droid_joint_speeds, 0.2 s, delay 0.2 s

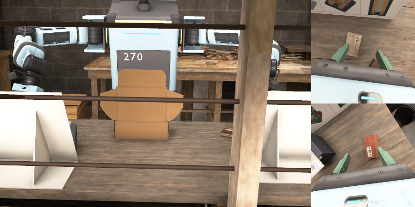R joints 106 63 -103 93 -120 59 -117, 583 -449 84, 46 -19 -87, -36 -93 2, 81. L joints 115 54 -117 69 101 -51 3, 622 460 84, 35 -7 -93, -17 -99 1, 81. Torso joints 468. Base. Camera 1903 64 491, -97 0 -26, 0 100 1

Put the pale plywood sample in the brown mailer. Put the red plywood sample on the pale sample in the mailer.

[-0.04, 0.00, 0.01, -0.13, 0.04, -0.07, -0.07, 0.27, -0.10, -0.08, 0.08, -0.29, 0.12, -0.07, -0.24, 0.26, 0.000, 0.000, 0.000, 0.00]
